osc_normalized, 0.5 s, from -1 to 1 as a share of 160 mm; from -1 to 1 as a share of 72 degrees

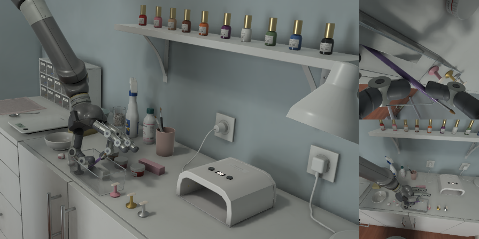R 195 -474 66, -41 -40 -82, -11 -87 48, 18, tips 0 -23 157, 30 108 170, 0 18 158, -30 107 170. Camera -898 -767 543, 96 5 -29, 8 -100 6

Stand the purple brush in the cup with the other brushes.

[0.026, 0.021, 0.040, -0.022, 0.074, 0.056, 0.86, 0.000, 0.014, -0.001, 0.000, 0.001, -0.006, 0.000, -0.015, 0.004, 0.000, -0.010, -0.001]
